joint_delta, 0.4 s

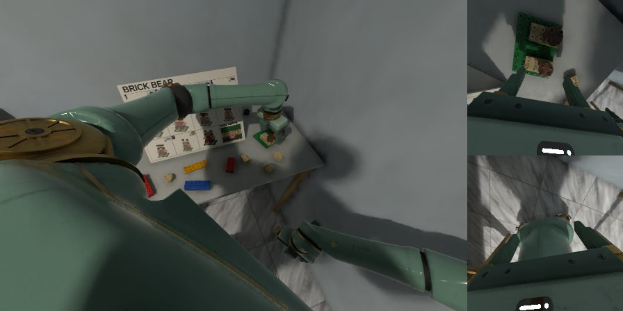R joints 76 13 -129 98 -143 63 -93, 322 -70 636, 0 0 -100, 0 -100 0, 110. L joints 72 36 -71 82 92 -96 59, 588 221 830, 17 -4 -98, -23 -97 0, 76. Torso joints 288. Base. Head 40 54. Camera 142 46 1313, 44 37 -81, 64 -77 0

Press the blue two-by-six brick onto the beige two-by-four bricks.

L466640483720550474746534 B500500500 E500500
